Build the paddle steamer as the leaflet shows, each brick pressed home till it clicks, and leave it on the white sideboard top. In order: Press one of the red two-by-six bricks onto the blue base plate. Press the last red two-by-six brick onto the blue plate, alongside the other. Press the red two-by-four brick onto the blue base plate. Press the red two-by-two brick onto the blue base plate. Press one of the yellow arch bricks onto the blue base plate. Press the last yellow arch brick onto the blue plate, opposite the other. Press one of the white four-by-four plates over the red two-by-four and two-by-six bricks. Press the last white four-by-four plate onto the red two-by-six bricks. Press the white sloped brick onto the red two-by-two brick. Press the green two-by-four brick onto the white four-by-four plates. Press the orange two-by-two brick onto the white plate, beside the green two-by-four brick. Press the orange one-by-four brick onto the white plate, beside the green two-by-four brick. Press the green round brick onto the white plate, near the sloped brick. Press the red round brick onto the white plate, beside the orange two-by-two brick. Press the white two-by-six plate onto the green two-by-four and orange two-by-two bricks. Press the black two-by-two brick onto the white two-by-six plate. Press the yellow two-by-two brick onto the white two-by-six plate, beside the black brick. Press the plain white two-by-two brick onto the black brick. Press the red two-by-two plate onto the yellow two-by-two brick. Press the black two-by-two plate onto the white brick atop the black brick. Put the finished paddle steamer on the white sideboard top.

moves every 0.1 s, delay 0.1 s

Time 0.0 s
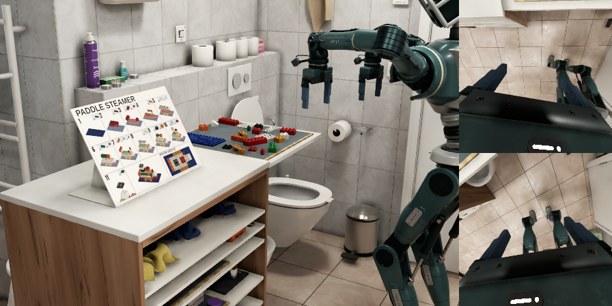C518 R647617801500600500573500569110e702571854 L577605714499600500573501569110e618545651

hold
L499500500
L494500500501498502500
L486500499502496505500
L477499498503493508500
L467498497504490512500e500504498
L458497496505488515500e499507497
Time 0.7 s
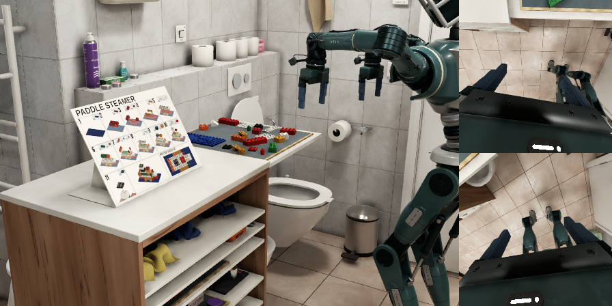C518 R647617801500600500573500569110e702571854 L570605714491600503567504574110e618546651

L450495493506486518500e499507497
L443491489507484521500e500506497
L436486484508483524500e501507496
L433481479509483526500e501509495
L431476475510484528500e501509495
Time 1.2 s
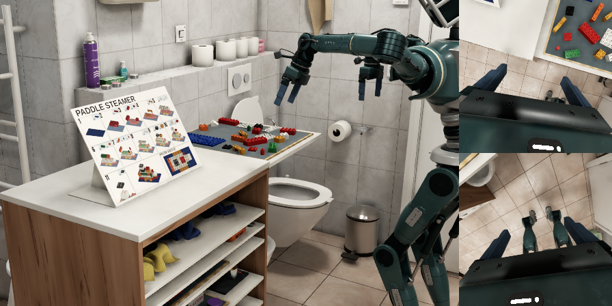C518 R647617801500600500573501569110e702572854 L541600708455589507541513590110e617550649

L431471470510485530500e500509496
L434467466510487531500e500510496
L439465464509489531500
L446463464508492530500
L454464465506496529500
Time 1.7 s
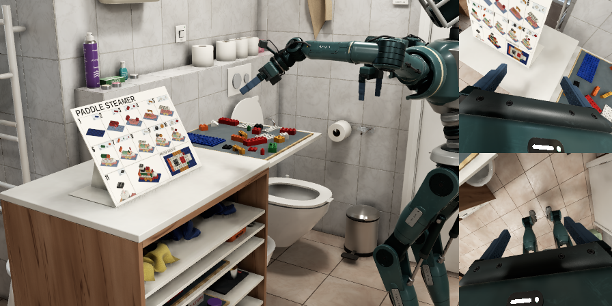C518 R647617801500600500573501569110e702571854 L508584691415553505512510599110e617555647

L461467467504500527500
L469472472502503524500e498511498
L476479477499506520500e498509499
L482488481497509516500e497511499
L488498486496511511500e496513499
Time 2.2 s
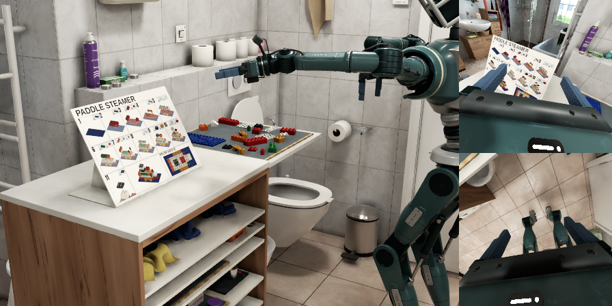C518 R647617801500600500573501569110e702572854 L491570676401514511512511599110e616561646

L492507489494512507500e497513499
L495516491493512502500
L498525492492511497500
L501530491491510494500e496508501
L503534489491509491500e497508501
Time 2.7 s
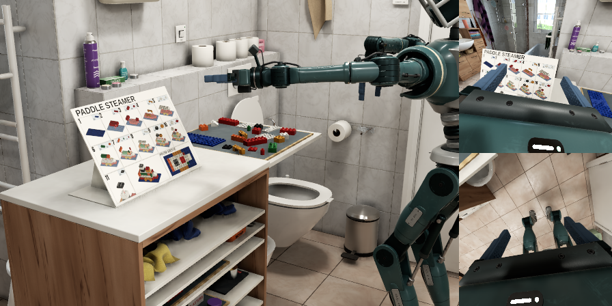C518 R647617801500600500573500569110e702571854 L488577671405511530532523592110e614566646

L505537488492508489500e497509501
L507537487492506488500e497506501
L508535486492504488500e497504501
L508531486493503488500e499505501
L507527487494502489500e497504502
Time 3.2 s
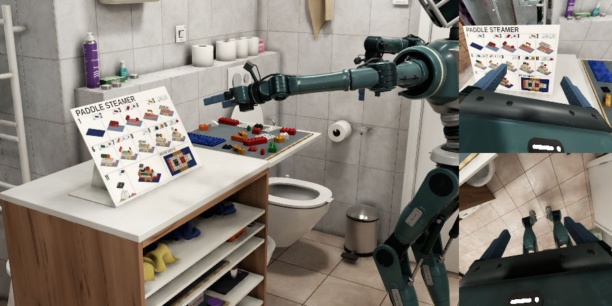C518 R647617801500600500573500569110e702571854 L491596664414534537547527584110e612570647

L506522489496501491500e497502502
L506517492497500493500e499502500
L504509494498500496500
hold
L500502499
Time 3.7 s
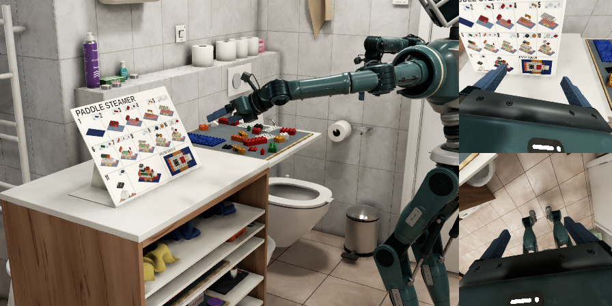C518 R647617801500600500573500569110e702571854 L494605659419547536552526582110e612571647

hold
hold
R493496501500499501500
R483492503500498504500
R467486506499497508500
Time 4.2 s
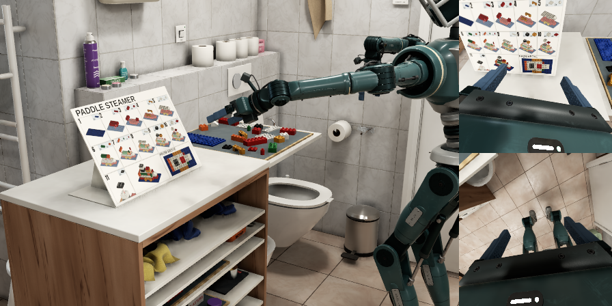C518 R645616802499600500572501569110e701571853 L494605659419547536552526582110e612571647

R455480509498495511500
R447476510497493514500
R444475510496492517500
R443474510496491518500
R443474510495491518500
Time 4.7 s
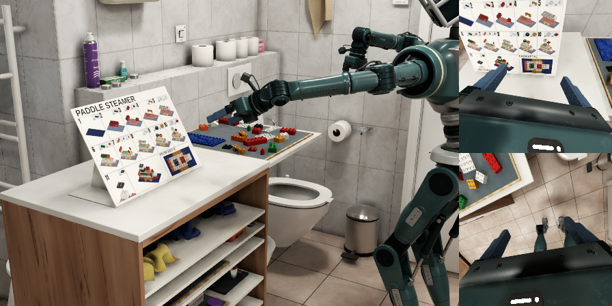C518 R621605806476597493562521576110e695569849 L494605659419547536552526582110e612571647

R443473509494492518500
R445474509494492517500
R452477508495494513500
R460481506496495510500
R472486504498497507500
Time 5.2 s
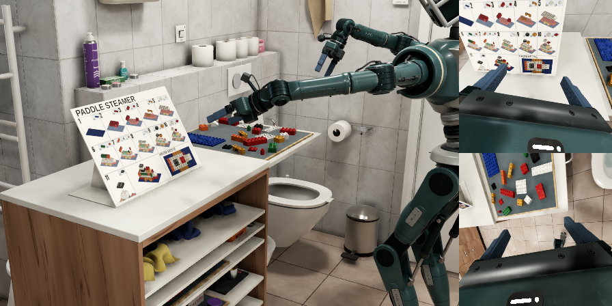C518 R594593810454586479543542580110e687569842 L494605659419547536552526582110e612571647

R483492503499499504500
R492496501499500502500
hold
hold
hold
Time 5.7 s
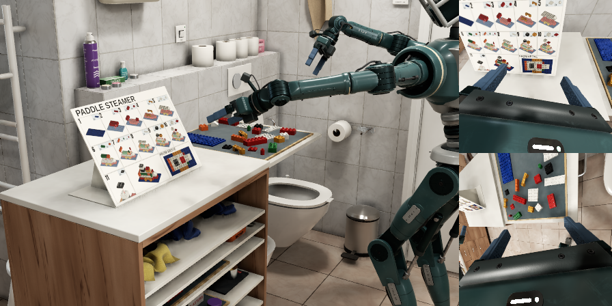C518 R587590811450583477539546580110e685568840 L494605659419547536552526582110e612571647

hold
B502502504
B506506511
B512512519
B517517526
B520521533
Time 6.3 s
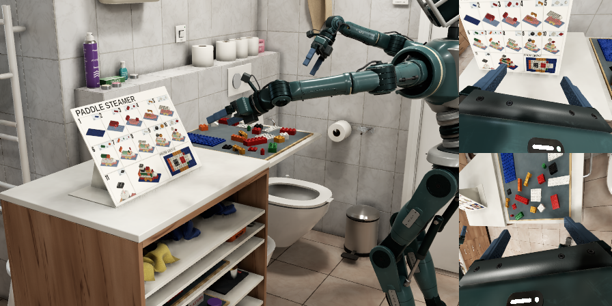C518 R580589807450583475536546581110e674568839 L492605651418547533548526584110e610571643

B524525540
B527529547
B531533552
B533536556
B535538559
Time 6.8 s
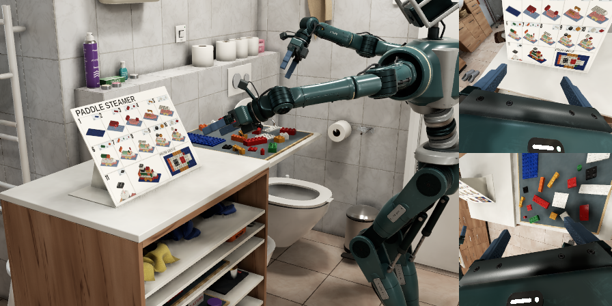C518 R551590784455583467522546586110e636568830 L489605617414547519534526590110e607571626

L500500500 B536540562
B537541564
B537541566
B537541565
B536540563
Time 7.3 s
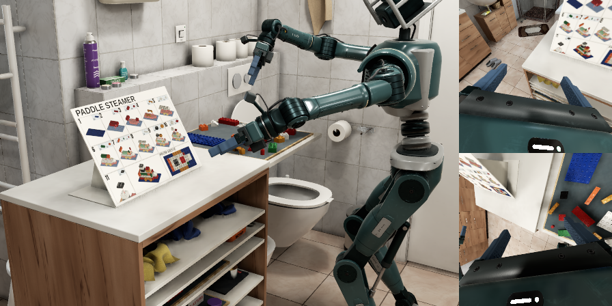C518 R516590745464583458502546589110e588568808 L495605568412547499513526596110e608571604

B535539561
B534537558
B532534554
B529531549
B525527543
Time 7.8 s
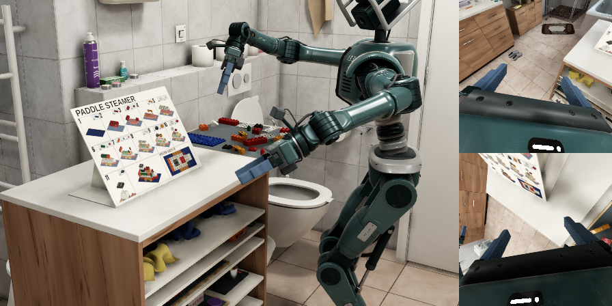C518 R493590702474583451483546587110e552568781 L509605524414547481492526596110e612571584

B522523537
B518518530
B513514523
B509509515
hold
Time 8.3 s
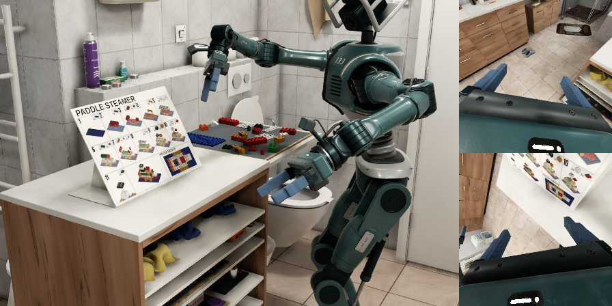C518 R485590677480583449473546585110e536568764 L521605503417547471482526595110e616571575

hold
hold
hold
hold
hold
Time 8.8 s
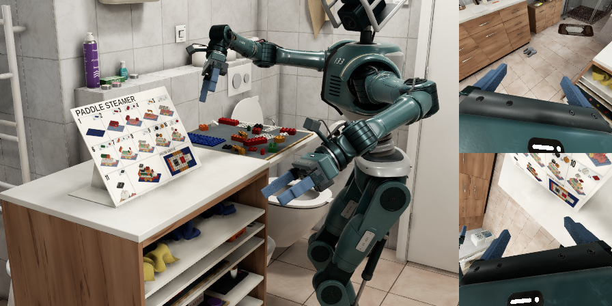C518 R485590676480583448473546585110e536568764 L522605502417547470481526595110e616571575

hold
R503496507501503500460
R506493516501507500460
R512492533502514499460
R518495548504521498460
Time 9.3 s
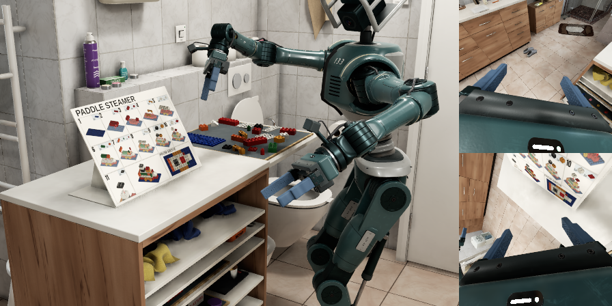C518 R486588680476584451479545587093e536567772 L522605502417547470481526595110e616571575

R522497556505526497460
R523499559505529496460
R524501559505531495460
R524501559505533494468
R524501559504535493500
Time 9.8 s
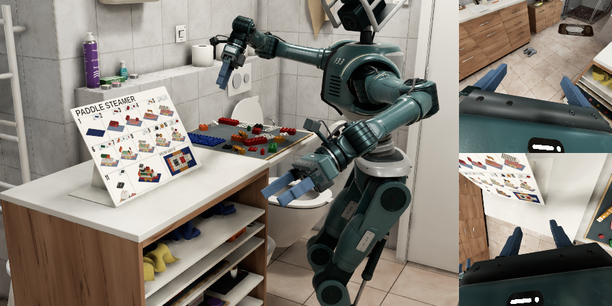C518 R498587710463589473526538589048e542562794 L522605502417547470481526595110e616571575

R524501558503536493500
R525501557502536492500
R526500556502536492500e520487528
R526500556501537491500e524483529
R526501554500537491500e528482530
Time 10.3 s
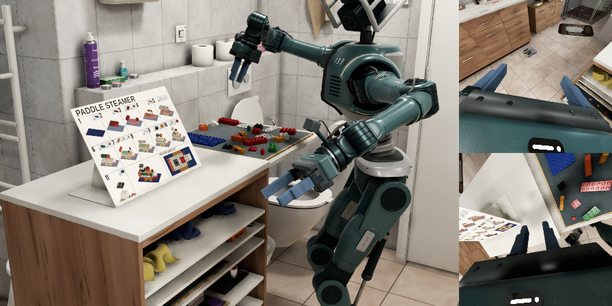C518 R510587739466594500578528556029e552556810 L522605502417547470481526595110e616571575

R526508552498537492500e531485530
R525516549497537492500e531494530
R521530541497537493500e524507526
R517542532496536493500e517517521
R513551523495535494500e513523518
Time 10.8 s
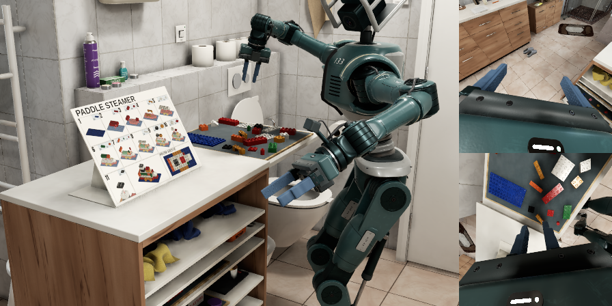C518 R523597764484598513598517493029e566556825 L522605502417547470481526595110e616571575

R510555517495535495500e510524515
R508557512494534496500
R506559508494533497500
R504560505494531499500
R503560503495528500500
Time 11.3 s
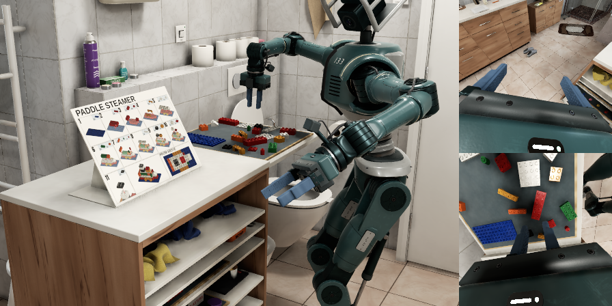C518 R527626771499600507577506436029e570570831 L522605502417547470481526595110e616571575

R502553502495523500500
R501544501496518500500
R500530500498511500500
R500518500499505500500
R499508500499502501500
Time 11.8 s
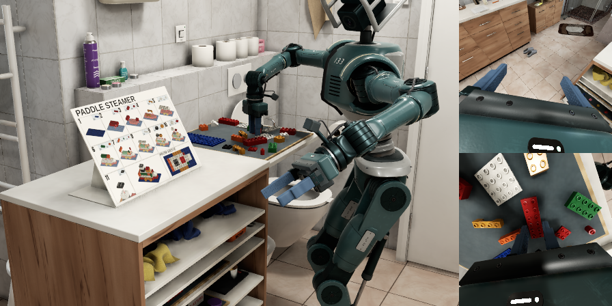C518 R528649772500600501552500415029e571578831 L522605502417547470481526595110e616571575

R500503500
hold
hold
R500500500
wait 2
R501502503501499500500
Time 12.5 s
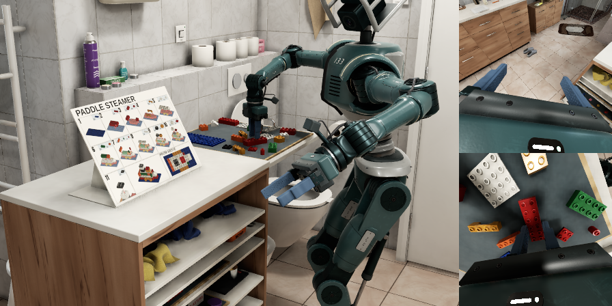C518 R528650771500600500551500414029e571579832 L522605502417547470481526595110e616571575

R502503505
R502503504
R501503502
R500504500
R500505500
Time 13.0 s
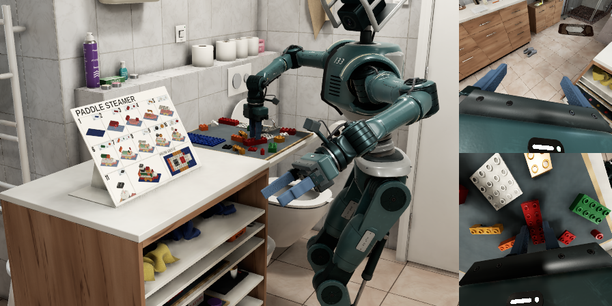C518 R528652773500600501552501414029e572579832 L522605502417547470481526595110e616571575

R500504500
hold
R500501500500500501471
hold
R500501500500500500500
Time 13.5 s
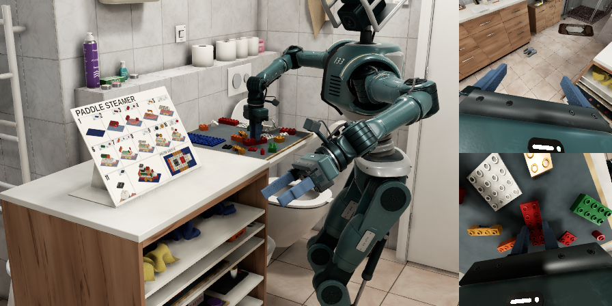C518 R528653773499600500552501414025e572580832 L522605502417547470481526595110e616571575

hold
hold
hold
R500493500
R497484501500502500500
R484475502500509500500
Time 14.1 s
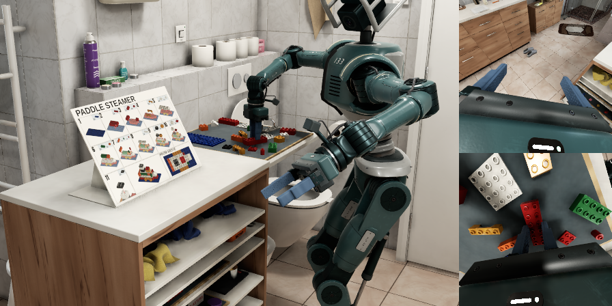C518 R528650773499600500551501414025e572579832 L522605502417547470481526595110e616571575

R469473504500517500500
R456479506500523500500
R449489508500528500500
R447496509500531500500e475497478
R447499508500531500500
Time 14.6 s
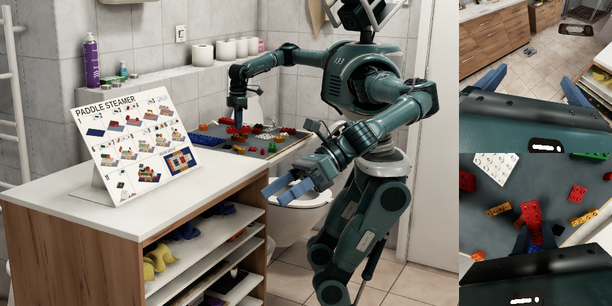C518 R506641776500600500511500401025e563576825 L522605502417547470481526595110e616571575

R446500508501532501500
R447501508501532501500
R446502509500530501500
R447506509500528501500
R455512507501523501500
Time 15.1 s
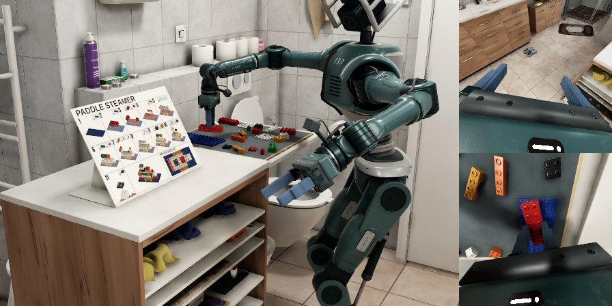C518 R478642781501600500457500410025e548578808 L522605502417547470481526595110e616571575

R466517505501516501500
R482517503500508501500
R493514502500503501500
R499508501
R500504500
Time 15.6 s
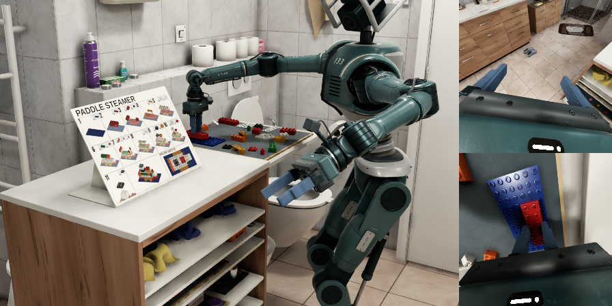C518 R469649782500600500443500418025e542583798 L522605502417547470481526595110e616571575

hold
hold
hold
R502501501500499500500
R504501501500498501500
R503502501
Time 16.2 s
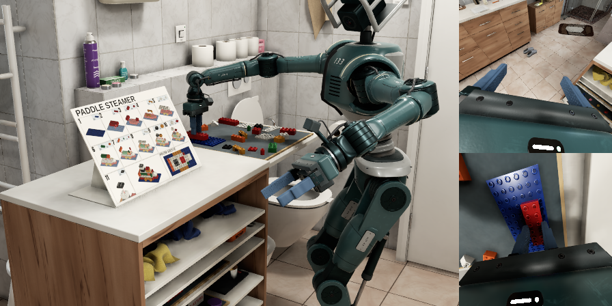C518 R469649782500600500444500417025e543583799 L522605502417547470481526595110e616571575

R501502501
R500503500
R500504500
R501507500
R502512500500500499500
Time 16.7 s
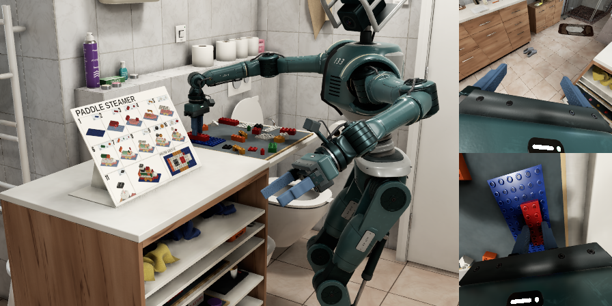C518 R470650782499600500445499417025e543583800 L522605502417547470481526595110e616571575

R502518500
R503523501500500498500
R503528501
R504532501500500497500
R504531501
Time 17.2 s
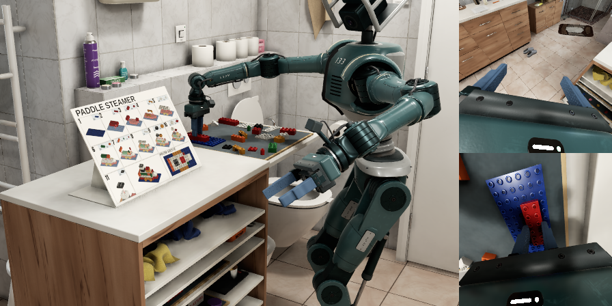C518 R470651782498600500445499417025e543584798 L523605501417547470481526595110e616571575

hold
hold
R502516501500500499500
R500504500500500500500
R500501500
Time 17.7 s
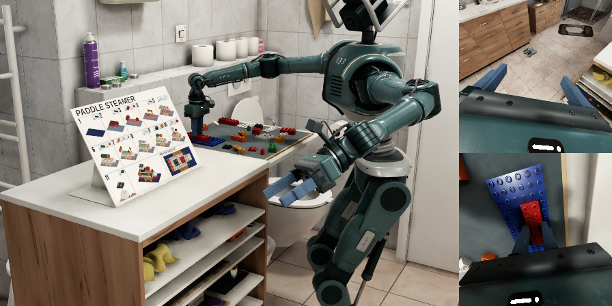C518 R470651782499600500445499417025e543584799 L522605502417547470481526595110e616571575

R500500500500500500510
R500500500500500500504
hold
R500501500
hold
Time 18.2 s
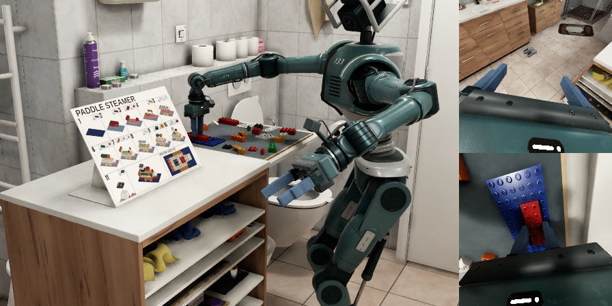C518 R470651782499600500445499417029e543584800 L522605502417547470481526595110e616571575

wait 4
R500492501500499500500
R502484505500497500540
R510481520500489500540
R518484538500481500540
R523490550500474500540
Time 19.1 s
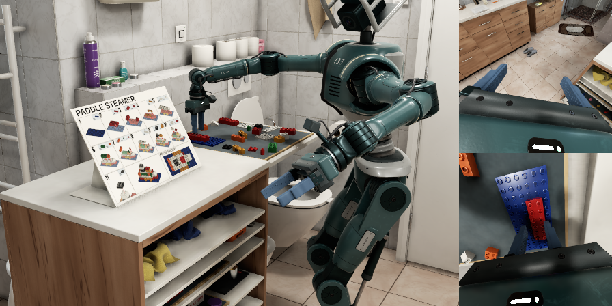C518 R473645788499600500454499411043e547580808 L522605502417547470481526595110e616571575

R525495552500470499540
R526498552500468499537
R525499551500467499500
R524500551500465499500
R524501550500465499500
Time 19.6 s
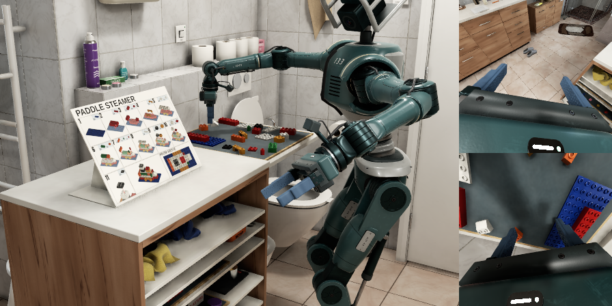C518 R485643815499600500508500400088e562579824 L522605502417547470481526595110e616571575

R524501550500465499500
R525500551500466500500
R525501552500468500500e522496516
R524504551500471500500
R521508545500476499500
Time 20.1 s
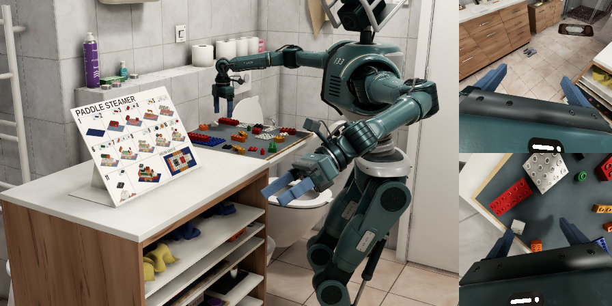C518 R498643842500600500563500422093e573579833 L522605502417547470481526595110e616571575

R517513536500481500500
R510515520500489500500
R504513508500495500500
R500508501
hold
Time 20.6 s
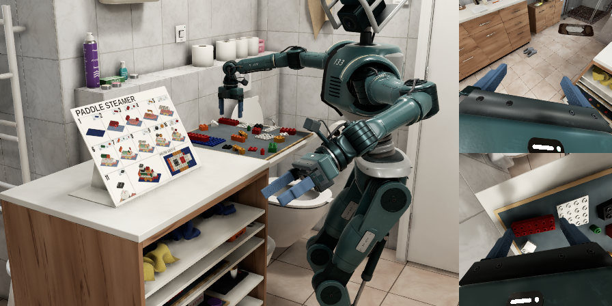C518 R504650854500600500580500439093e576581834 L522605502417547470481526595110e616571575

hold
R500500499
hold
hold
R495502498
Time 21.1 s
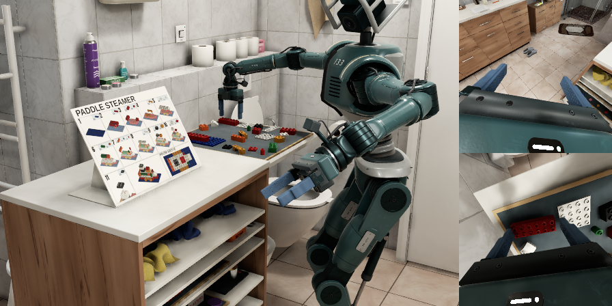C518 R504650854500600500580500439093e576581834 L522605502417547470481526595110e616571575

R491504496501501500500
R492504496
R497503499
R500504501
R500506500
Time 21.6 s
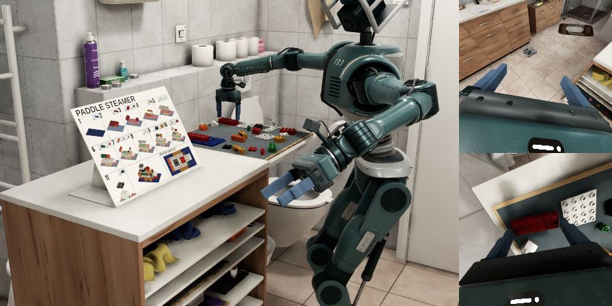C518 R501652853500600501579500439093e573582832 L522605502417547470481526595110e616571575

hold
hold
R500501500500500501460
R500501500500500501460
R500501500500500500460
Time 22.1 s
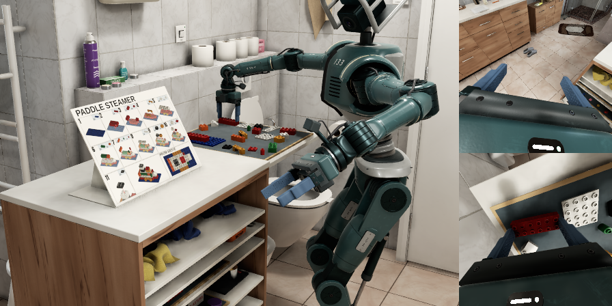C518 R501653853499600501579501439089e573582833 L522605502417547470481526595110e616571575

R500501500500500500490
R500501500500500500490
R500501500500500500490
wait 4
R500492500
R499483498
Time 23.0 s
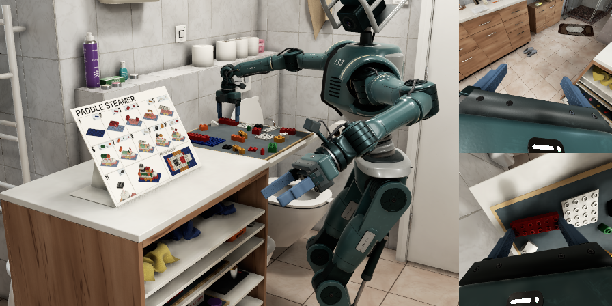C518 R501653853500600500579500439089e573582833 L522605502417547470481526595110e616571575

R493474485
R487472469500499500500
R481478455500498500500
R478489447500498500500
R476496443500498500500
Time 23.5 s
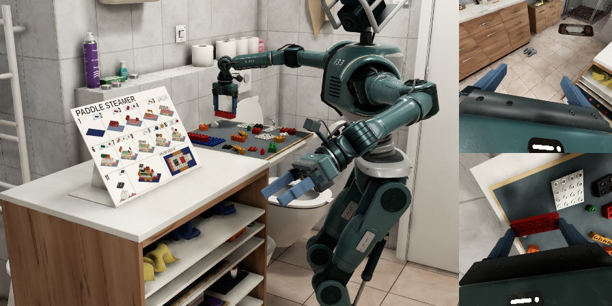C518 R495641839499600501580501440089e570578831 L522605502417547470481526595110e616571575

R475499443499498500500
R476500443499498500500
R476501443500497500500
R476502444
R477505446500498500500e474500470
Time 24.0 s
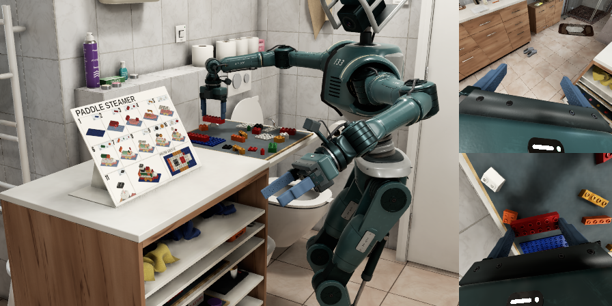C518 R483641809499600501583501444089e556579819 L522605502417547470481526595110e616571575

R481511455e478502472
R486516466499499501500
R493517482
R498513494
R500508500
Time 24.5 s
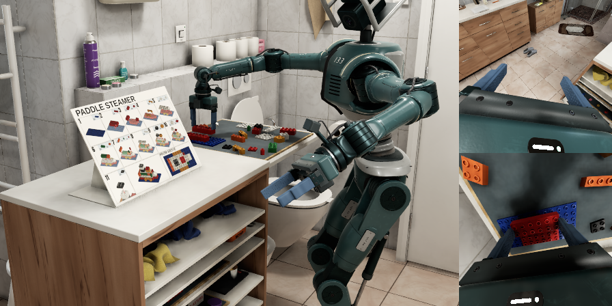C518 R476647791499600500583501445089e549581810 L522605502417547470481526595110e616570575

hold
hold
R500500500
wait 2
R498501498
R497501495
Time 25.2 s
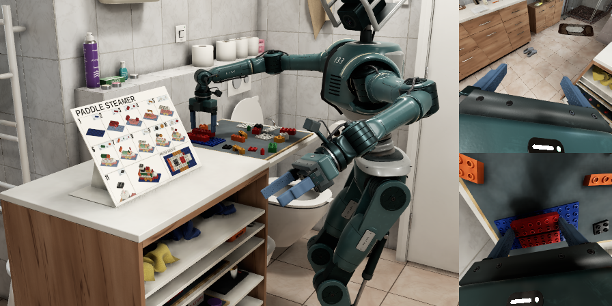C518 R475649791499600500583501445089e548582809 L522605502417547470481526595110e616570575

R496502494500499499500
R497502495
R498502497
hold
R500502500
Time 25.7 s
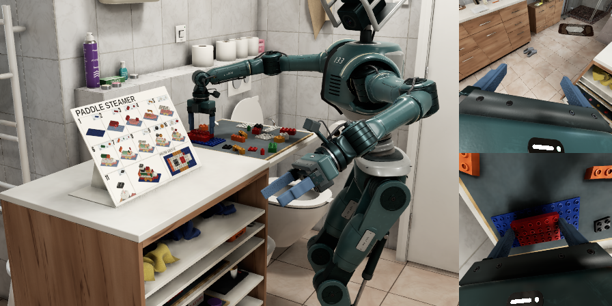C518 R474649789500600500584500445089e547582807 L522605502417547470481526595110e616570575

R500504500
R501508500
R501511500
R502516501500500499500
R502522501
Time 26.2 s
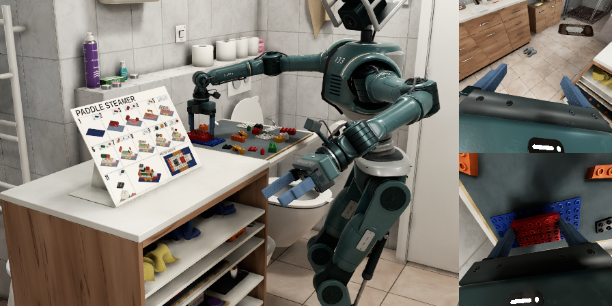C518 R474650789499600500584501445089e547583806 L522605502417547470481526595110e616570575

R503527501500500498500
R503530501
R504529501
hold
hold
hold
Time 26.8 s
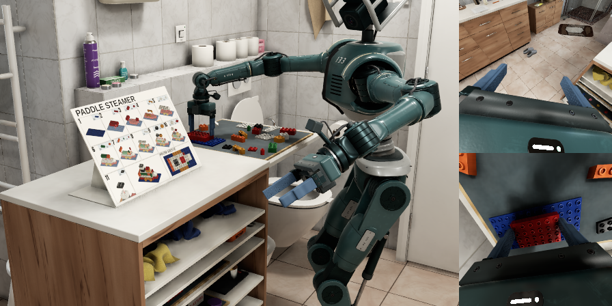C518 R474651789499600499584500445089e546584806 L523605501417547470481526595110e616570575

R502515501500500499500
R500503501500500500500
R500501500
R500500500500500500510
R500500500500500500504
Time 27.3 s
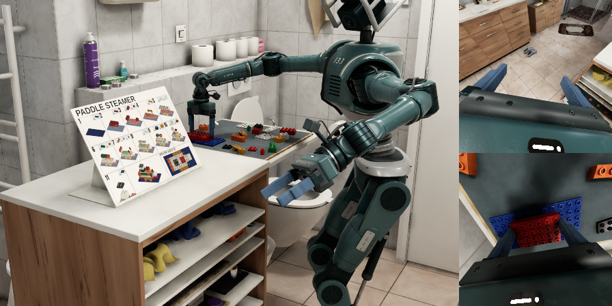C518 R474651789499600499584500445094e547583807 L522605502417547470481526595110e616570575

hold
hold
hold
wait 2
R501492501
R506483502500499500468
